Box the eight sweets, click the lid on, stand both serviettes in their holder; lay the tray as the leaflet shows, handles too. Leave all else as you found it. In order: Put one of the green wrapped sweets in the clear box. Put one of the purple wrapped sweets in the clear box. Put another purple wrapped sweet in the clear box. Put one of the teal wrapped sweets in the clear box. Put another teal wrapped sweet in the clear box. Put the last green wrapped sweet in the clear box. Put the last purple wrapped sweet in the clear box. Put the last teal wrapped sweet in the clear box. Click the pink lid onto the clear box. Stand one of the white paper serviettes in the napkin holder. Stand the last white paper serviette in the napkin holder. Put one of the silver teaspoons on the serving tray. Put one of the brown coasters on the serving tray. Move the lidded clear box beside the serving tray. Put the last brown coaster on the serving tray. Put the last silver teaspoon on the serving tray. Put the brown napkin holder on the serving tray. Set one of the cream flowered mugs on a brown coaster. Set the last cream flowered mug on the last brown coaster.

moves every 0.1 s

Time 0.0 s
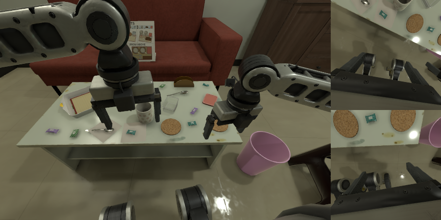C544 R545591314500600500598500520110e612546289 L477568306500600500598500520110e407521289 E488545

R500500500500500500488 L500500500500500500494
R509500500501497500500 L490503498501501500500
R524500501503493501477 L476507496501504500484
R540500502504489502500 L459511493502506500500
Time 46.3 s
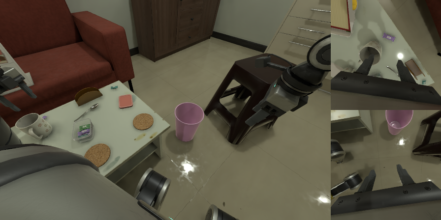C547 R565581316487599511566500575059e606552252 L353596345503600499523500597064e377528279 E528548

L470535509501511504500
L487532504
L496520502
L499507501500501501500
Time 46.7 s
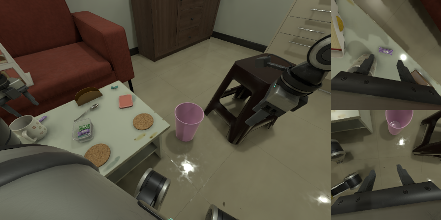C547 R565581316487599511566500575059e606552252 L345609348500600500533500595064e380531288 E528548

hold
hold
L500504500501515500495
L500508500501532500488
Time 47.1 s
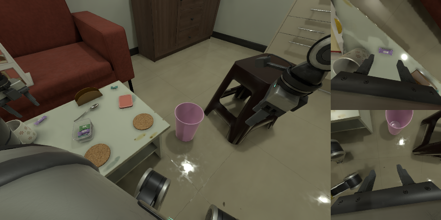C547 R565581316487599511566500575059e606552252 L345609348500600500536500593064e380531288 E528548

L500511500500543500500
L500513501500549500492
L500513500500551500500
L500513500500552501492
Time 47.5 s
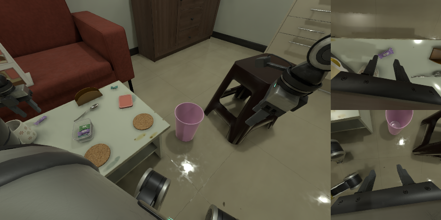C547 R565581316487599511566500575059e606552252 L345615348501600500591499542044e381533291 E528548

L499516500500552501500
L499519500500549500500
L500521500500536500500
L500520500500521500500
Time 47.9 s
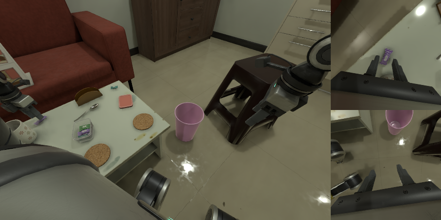C547 R565581316487599511566500575059e606552252 L345623348501600500597499475036e383535296 E528548

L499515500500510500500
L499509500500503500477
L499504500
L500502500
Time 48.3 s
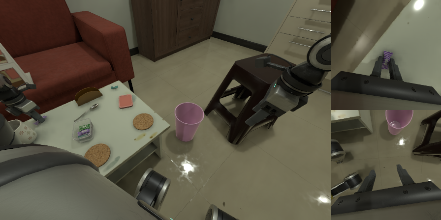C547 R565581316487599511566500575059e606552252 L345627348501600500594499466018e386537300 E528548

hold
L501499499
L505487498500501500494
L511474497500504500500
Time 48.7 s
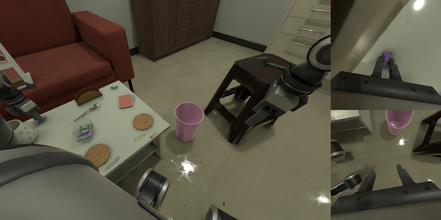C547 R565581316487599511566500575059e606552252 L346625347501600500594499465017e384535297 E528548

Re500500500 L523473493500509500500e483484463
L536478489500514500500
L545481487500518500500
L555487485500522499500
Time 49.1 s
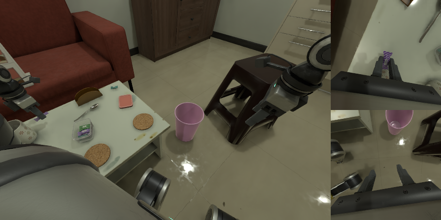C547 R565581316487599511566500575059e606552252 L360615343500600500585500448017e377528280 E528548

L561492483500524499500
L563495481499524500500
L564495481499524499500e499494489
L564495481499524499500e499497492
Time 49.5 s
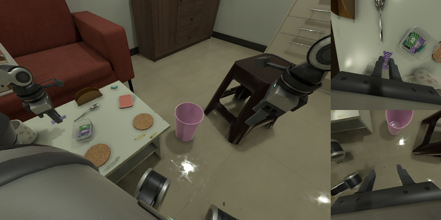C547 R565581316487599511566500575059e606552252 L387612336500600500561500421017e376523272 E528548

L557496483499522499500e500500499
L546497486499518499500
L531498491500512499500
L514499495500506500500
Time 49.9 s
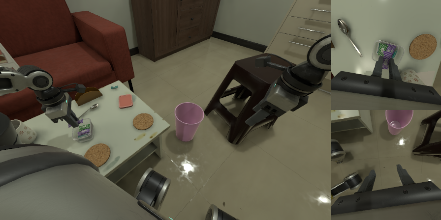C547 R565581316487599511566500575059e606551252 L407610330500600500538500407017e376523272 E528548

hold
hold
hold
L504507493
